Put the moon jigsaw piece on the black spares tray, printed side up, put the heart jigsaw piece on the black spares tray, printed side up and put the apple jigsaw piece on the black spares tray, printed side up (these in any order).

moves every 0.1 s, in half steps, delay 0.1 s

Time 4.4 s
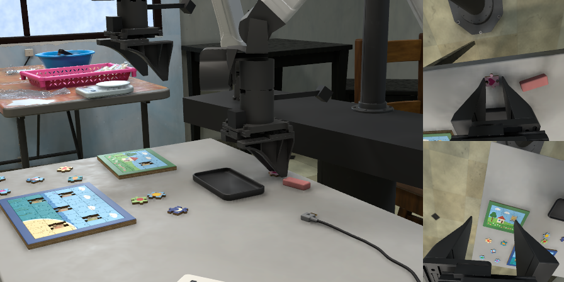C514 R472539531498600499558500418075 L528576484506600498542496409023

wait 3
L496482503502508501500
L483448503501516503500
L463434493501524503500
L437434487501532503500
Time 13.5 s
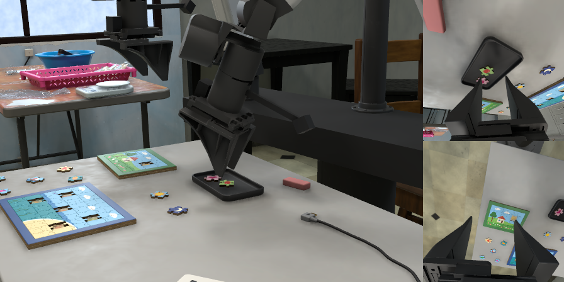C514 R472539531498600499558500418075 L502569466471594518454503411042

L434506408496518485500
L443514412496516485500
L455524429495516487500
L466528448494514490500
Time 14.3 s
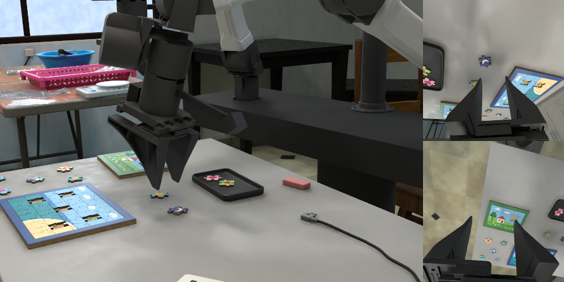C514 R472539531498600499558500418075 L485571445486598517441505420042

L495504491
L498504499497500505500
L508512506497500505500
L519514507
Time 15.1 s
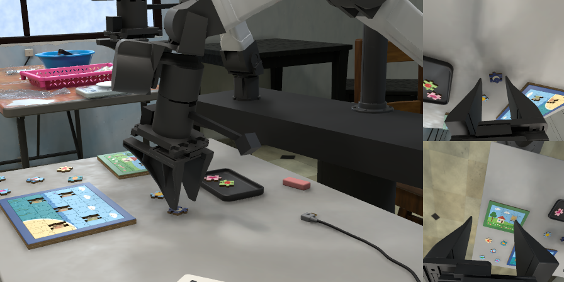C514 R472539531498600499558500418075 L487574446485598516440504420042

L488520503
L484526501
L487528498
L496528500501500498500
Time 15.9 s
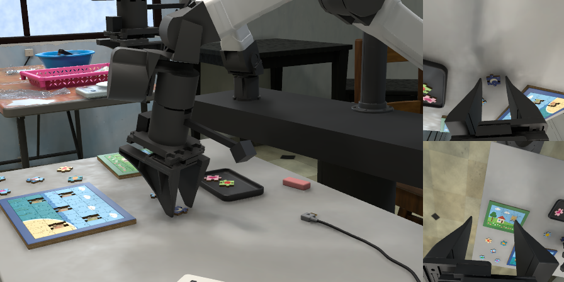C514 R472539531498600499558500418075 L485577445485598516441504420042

L503520504501500498460
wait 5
L502476505500500500500
L507436512498498504500
L540422533
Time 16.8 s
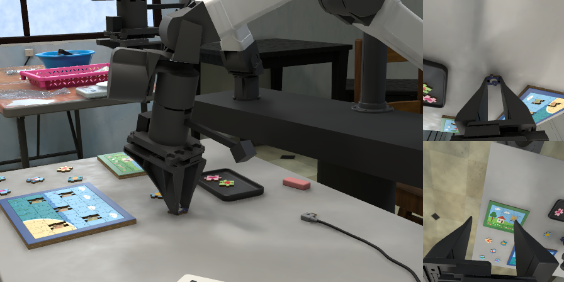C514 R472539531498600499558500418075 L485576446485598516440505420023

L571426555498496504500
L601454572
L609482573498496499500
R500504500 L599508562
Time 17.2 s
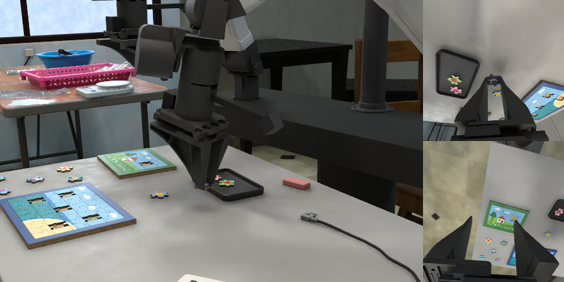C514 R472539531498600499558500418075 L493567451484597516442503419023

L581522548
L550518529499498497500
L526504515498498499500
L506490505
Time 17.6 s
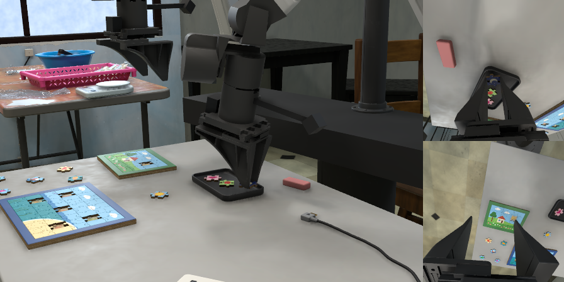C514 R472539531498600499558500418075 L509570462485598515443504418023

hold
L492488503
L479496501499500506500
L471506499499500506500
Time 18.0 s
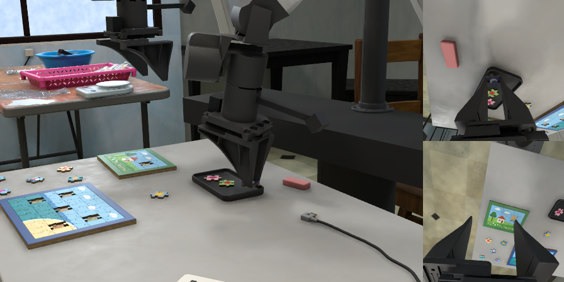C514 R472539531498600499558500418075 L512572462487598515443506418023

L470516498
L475526501
L495536502499500497500
L506538501501500494500
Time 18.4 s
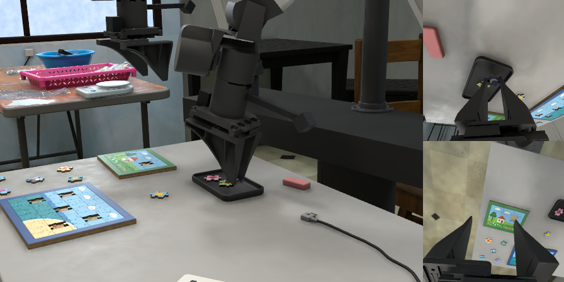C514 R472539531498600499558500418075 L508572462484598515443503418023

L506532501
L505524503
L505518503
L506518501
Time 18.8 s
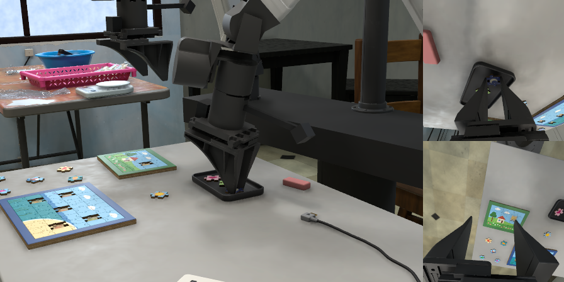C514 R472539531498600499558500418075 L508576462485598515443504418023

hold
hold
L505518503501500498510
L505518503501500498505
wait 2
L504496500
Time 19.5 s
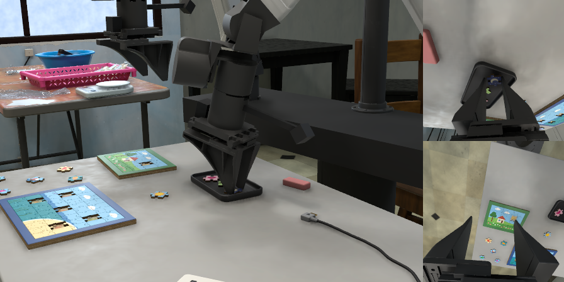C514 R472539531498600499558500418075 L508576462485598515443504418028

L498458499499500502500
L497418501499500502514
L496382498
L508368502499500506540
L534374503500500504533
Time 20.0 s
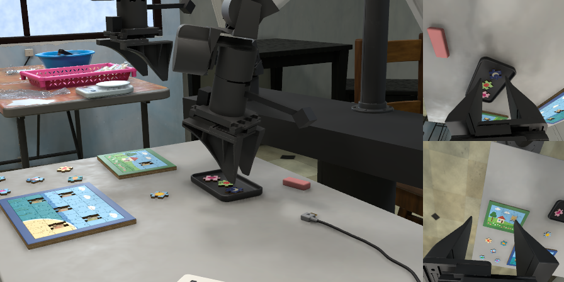C514 R472539531498600499558500418075 L509568462487598515444505418042

L562400506499500502500
L576434508
L585466508499500502500
L586488511
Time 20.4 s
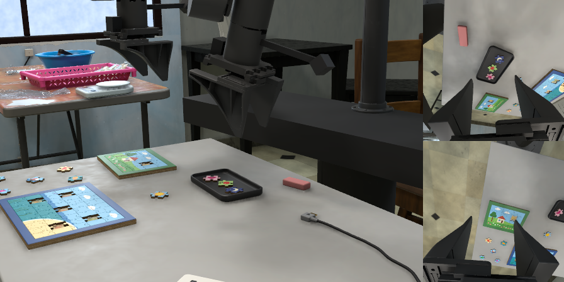C514 R472539531498600499558500418075 L516551462484598515443503418075

L564496509
L535498506
L515498501
hold
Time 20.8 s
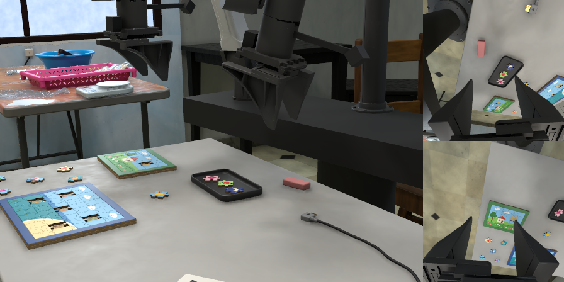C514 R472539531498600499558500418075 L528550464485598515443504418075

hold
hold
hold
hold
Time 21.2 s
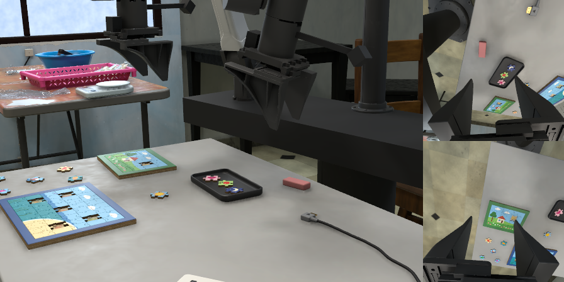C514 R472539531498600499558500418075 L528550464486598515443504418075

hold
hold
hold
hold
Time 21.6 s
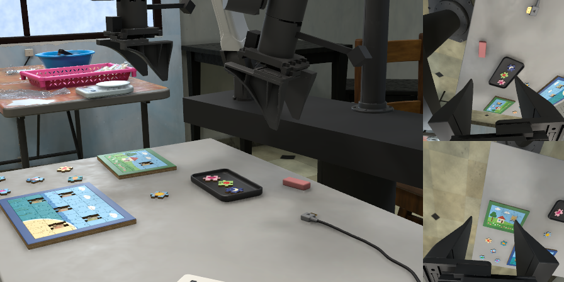C514 R472539531498600499558500418075 L528550464486598515443504418075

done
